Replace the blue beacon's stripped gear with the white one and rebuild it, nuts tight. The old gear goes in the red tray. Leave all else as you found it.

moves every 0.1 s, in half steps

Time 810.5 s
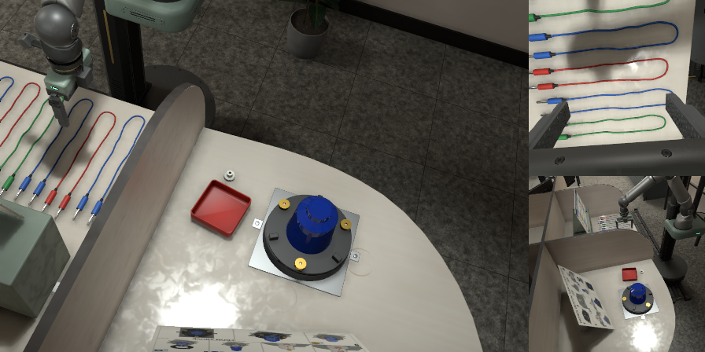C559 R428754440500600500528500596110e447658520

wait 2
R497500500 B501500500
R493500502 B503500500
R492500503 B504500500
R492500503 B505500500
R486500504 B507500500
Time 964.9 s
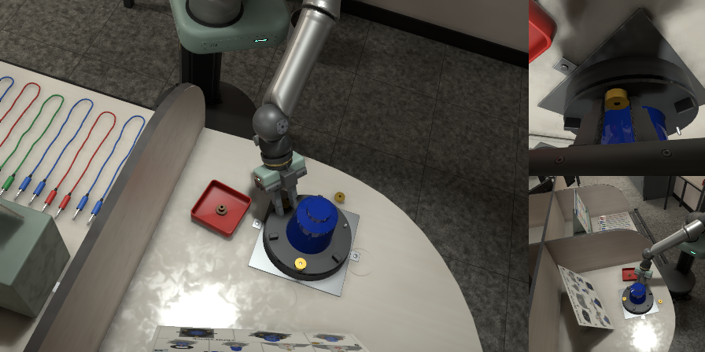C559 R551783398528587459583500556028e559687497

R500500527
R481500539e501480520
R477500525
R484500499
R500500473
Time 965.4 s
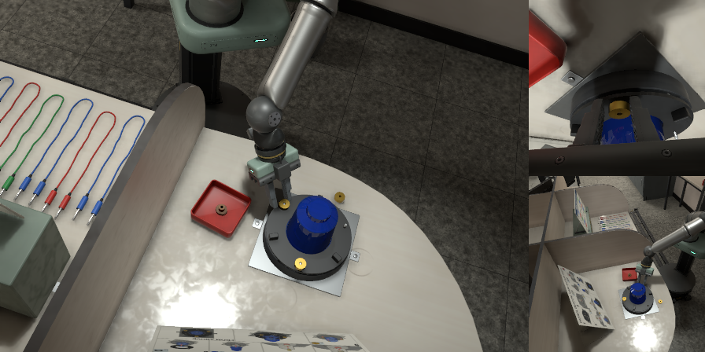C559 R547783402528587459583500556029e558685499

R519500461
R521500473
R516500501
R498500526
R483500539e502480521
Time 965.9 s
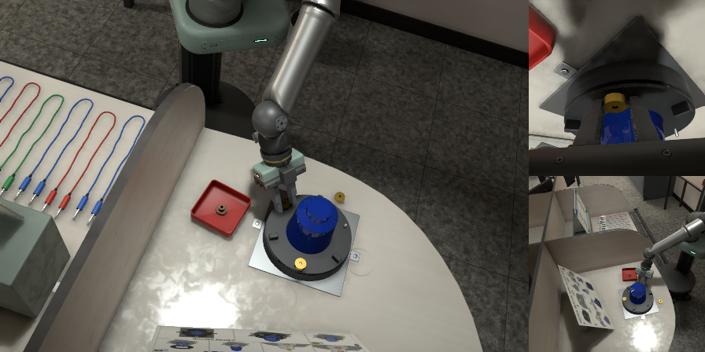C559 R549783401527586458583500555029e559686498

R483500531
R489500509
R494500500
hold
hold
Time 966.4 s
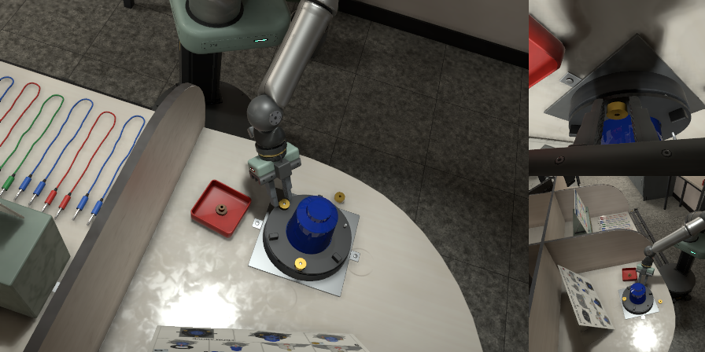C559 R547783403528587458583500555028e559684500

R494500495
R494500489
R507500474
R519500461
R524500471
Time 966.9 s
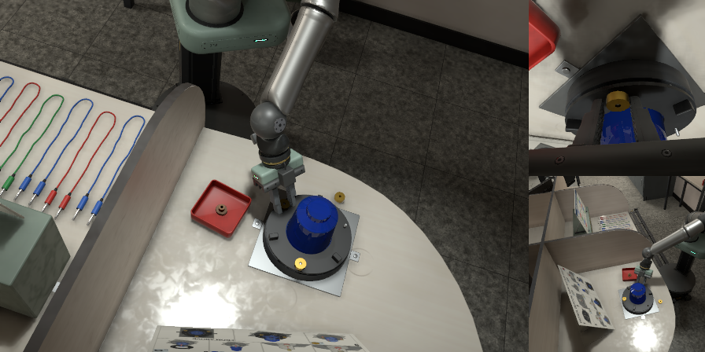C559 R550783398528587459583500556029e558687497

R517500499
R500500527e508490518
R481500539e504482520
R476502527
R480502501
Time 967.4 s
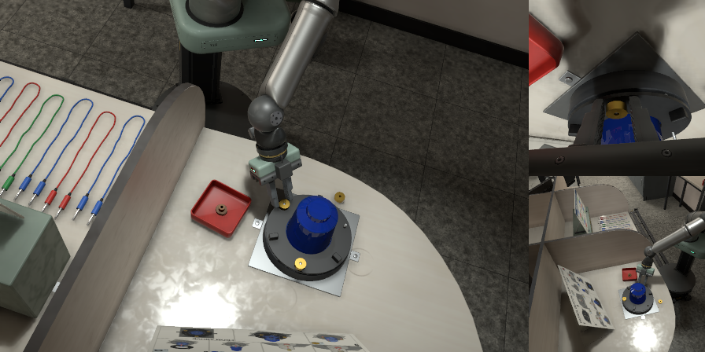C559 R547783403528586458583500555028e559685500

R499500475
R519500461
R524500473
R518500498
R501500525
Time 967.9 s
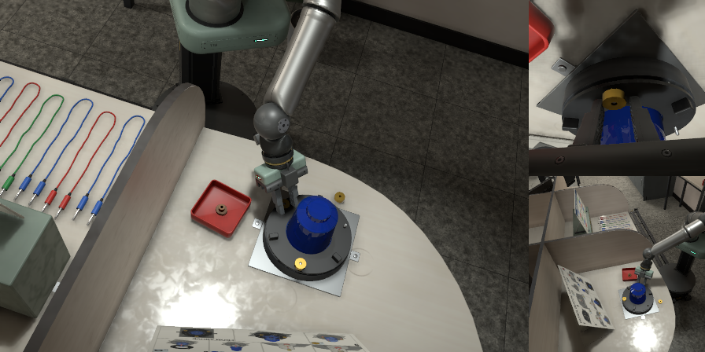C559 R551783399528587458583500555029e559687498

R482500538e501482520
R476500527
R482500502
R500500473
R519500461
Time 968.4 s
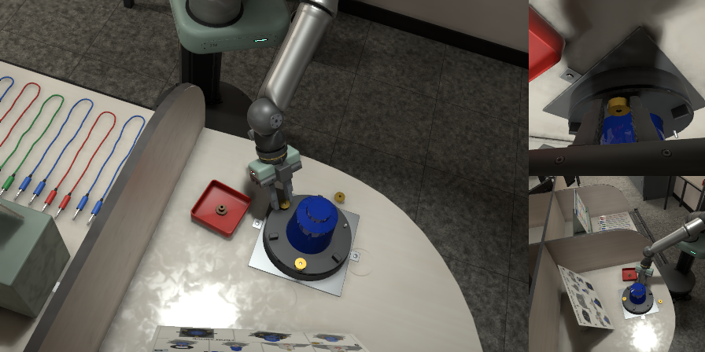C559 R548782400528587459583499556029e558685498

R524502471
R518502498
R501500525
R482500541e502480521
R480500534
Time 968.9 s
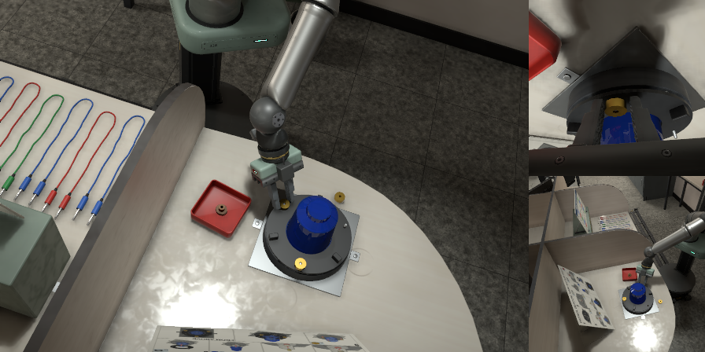C559 R548783403528586458583500555029e559685500

R491500510501496499500
R497500500500484500500
R503500494501470501500
R505500494501464501500
R505500494500464500500
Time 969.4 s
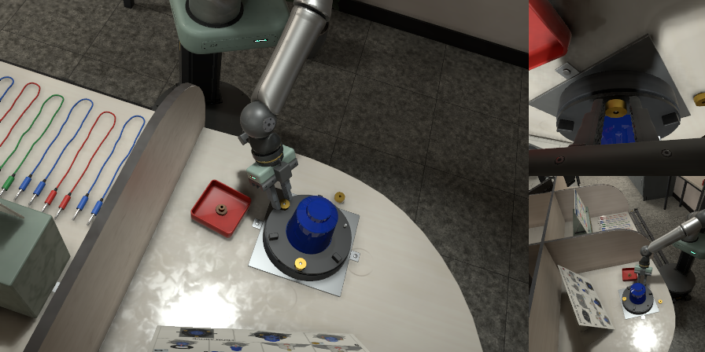C559 R548783402536587466568500573028e555685496

R504500496500464500500e482512473
R505500494500464500500
R504500496500464500500
R503500494500466500500
R501500496500480500500
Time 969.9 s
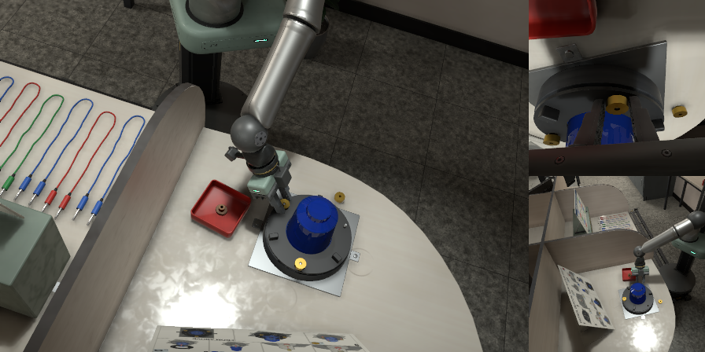C559 R549783401545587479541501591028e550688488

hold
hold
R500500500501500499472
hold
hold
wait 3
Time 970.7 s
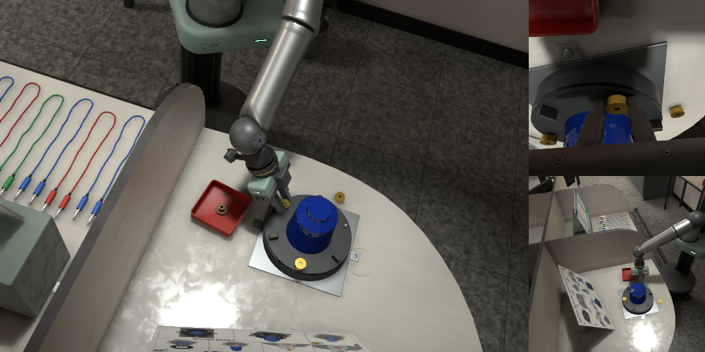C559 R549783401546587480540500592025e549688487

R500500500500504500500
R500500500500516500500e513498512
R499500499500530500500
R499500499499536501500
R499500499500536500500
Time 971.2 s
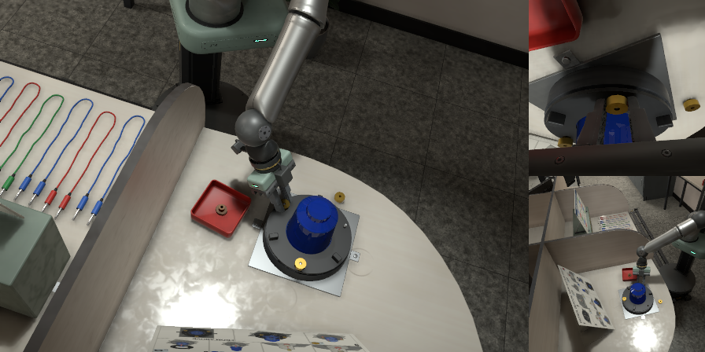C559 R549783401540587470560500580024e552687491

R500500500500536500500
R500500500500538500500e527498527
R500500500500538500500
R499500499500538500500
R499500499500538500500
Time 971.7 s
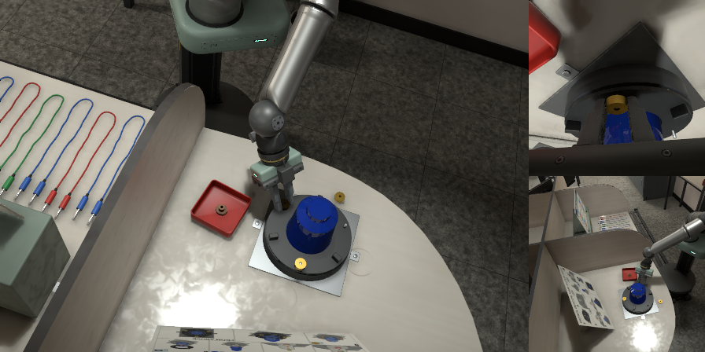C559 R549783401527587458584500555023e558686498

R500500500500538500500
R500500500500538500500e531510525
R500500500500536500500
R500500500500528500500
R500500500500496500500
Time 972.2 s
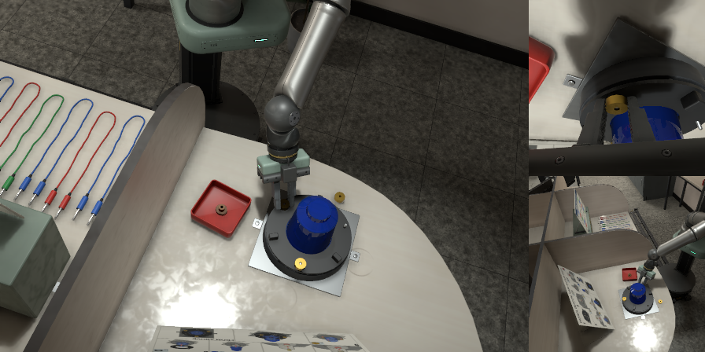C559 R549783400515587452595501531024e565688504

hold
hold
hold
hold
R500500500500498500511
hold
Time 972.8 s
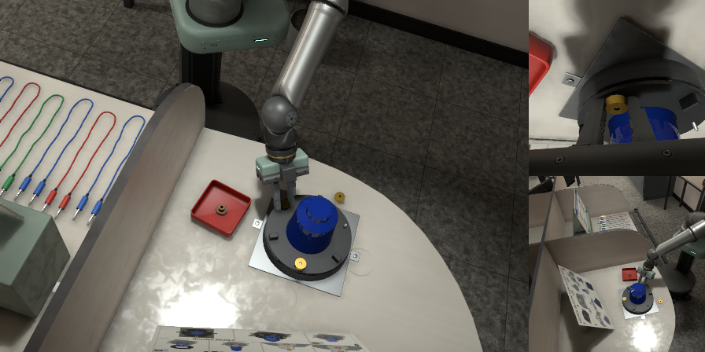C559 R549783400517586453594500535034e563687503

hold
hold
R501496501
R504468501497502500500
R513440504494506497500e506472535
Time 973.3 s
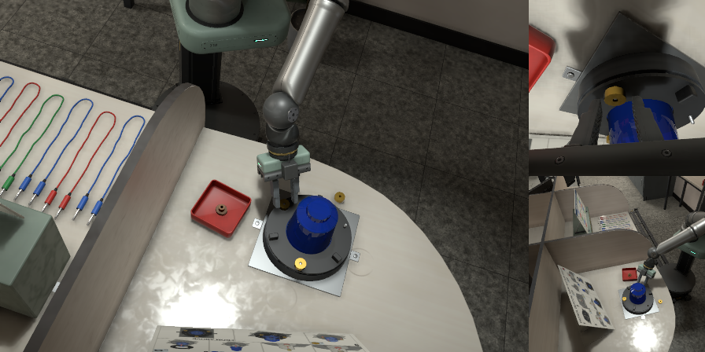C559 R549778400517586451594500534034e563685504

R540438515490512496500e518474557
R569456528487516496500e530482574
R584486536486516498500e540498575
R588516537487516496500e546516566
R589536535487516496500e547532559
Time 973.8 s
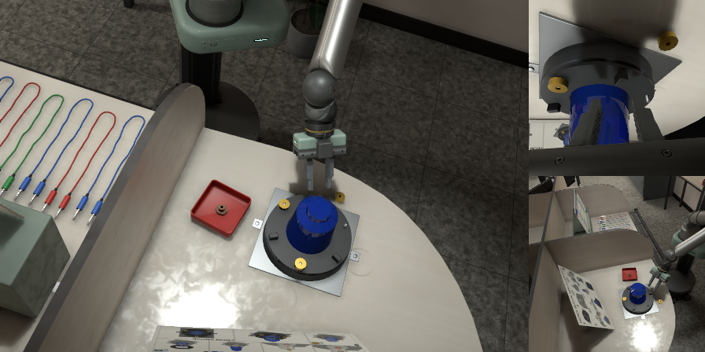C559 R570773409512579439598500520034e572683522

R584546533486514498500e545542552
R571556529486516498500e546552544
R556558524486518498500
R533538514490512499500
R512514505
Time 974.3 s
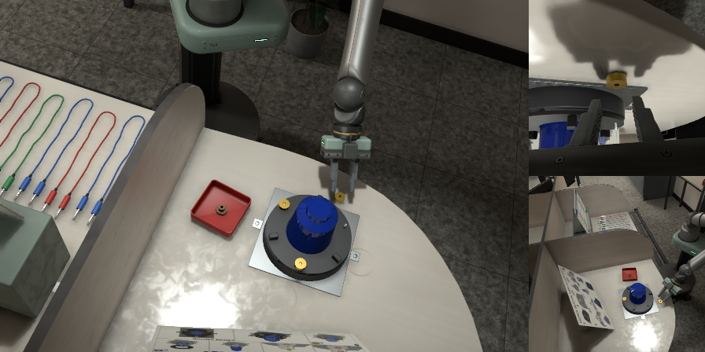C559 R585785415505571430600500507034e583695533

hold
hold
R501520496497500500500
R503536494
R503536497
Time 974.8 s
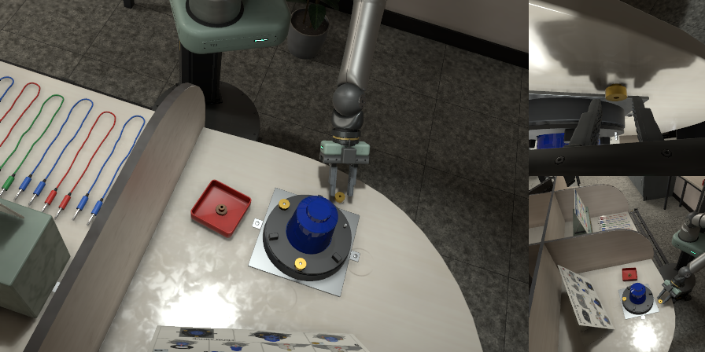C559 R585790414505570429600500507034e585701533

R500524500
R501514501
hold
hold
R500500500500500500466
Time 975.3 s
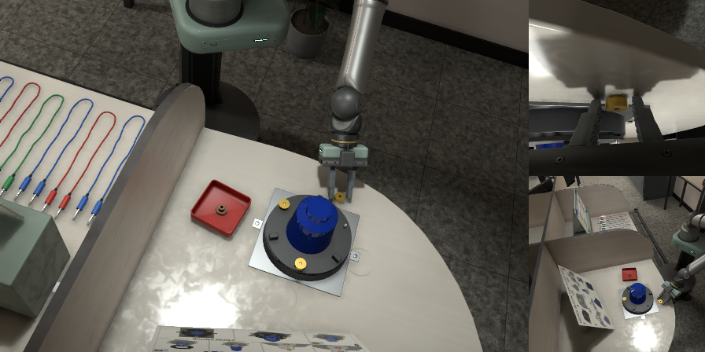C559 R585793414505570429600500507032e587705533

hold
hold
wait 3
R501496499
R500478497
R500460492
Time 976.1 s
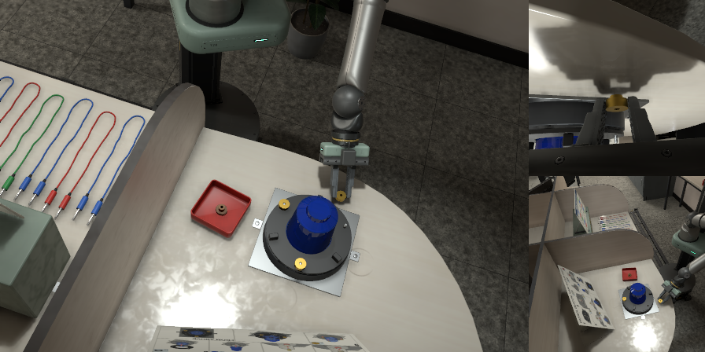C559 R585790414505570429600500507025e586702533

R499446475
R499438456e468454463
R497444438e487494467
R501456428
R499474426
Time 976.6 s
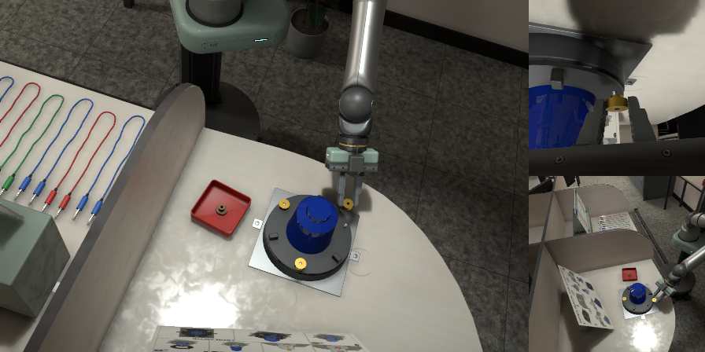C559 R585776398505570429600500507025e580696524

R498490436
R499506456
R500516476
R501514490
hold
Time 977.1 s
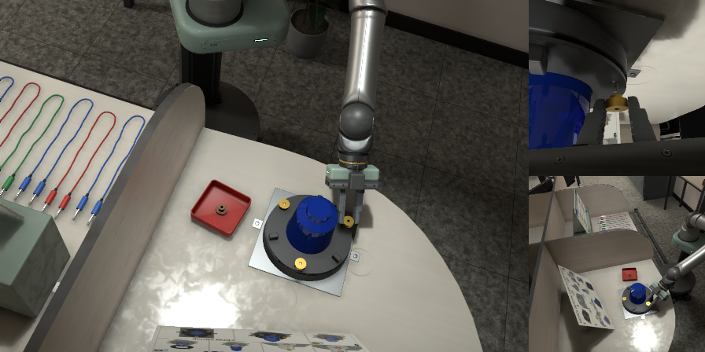C559 R585778390505570429600500507025e580702515

hold
R499510501
R499520501
R500520500
R500514500501504499500
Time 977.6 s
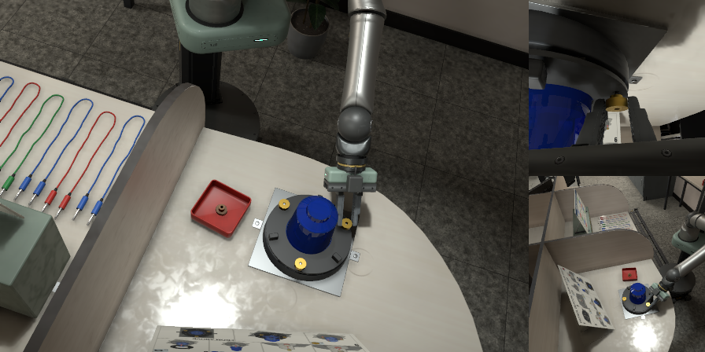C559 R585781390505570429600500506025e579703514

R500508500501516499500
R500504500500528500500
R500502500500534500500
R500502500500534500500
R500502500500522500500
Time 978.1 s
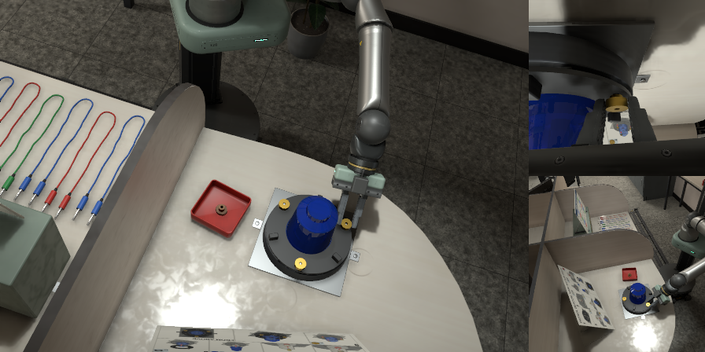C559 R585782390486571431598500480025e587721519

hold
hold
hold
R500502500500500500510
R500502500500500500504
R501502499500492500500
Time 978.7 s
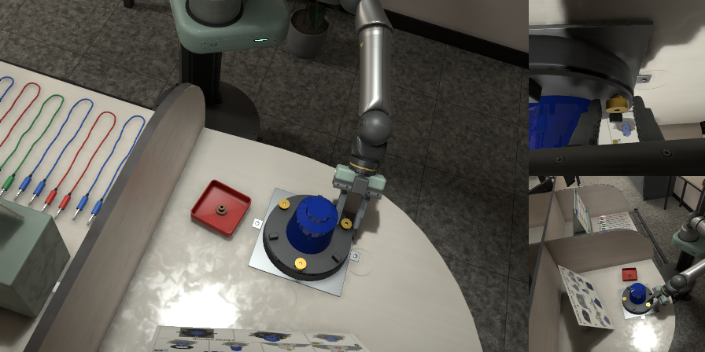C559 R584782390485571431598500479029e587723519

R501500499500476500500e490454496
R499500499500466500500
R500500500500464500500
R498500509500474500500
R490498520500488500500
